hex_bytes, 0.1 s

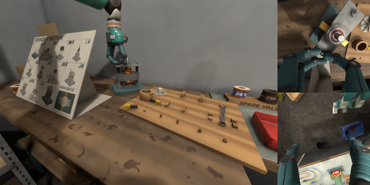R 393 4 -203, 0 100 0, -72 0 70, 126, tips 0 -75 146, 12 74 147, -12 74 147. L -104 60 493, 0 100 0, 80 0 -59, 0, tips 0 7 129, 12 -14 131, -12 1 127. Base. Head 44 23. Camera 199, 0 38 92, 100 0 0

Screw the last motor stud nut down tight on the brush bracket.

8008008008008008000008008008008008008008008008008008008008007FD931FFF800800800800800800800800800800800800800800
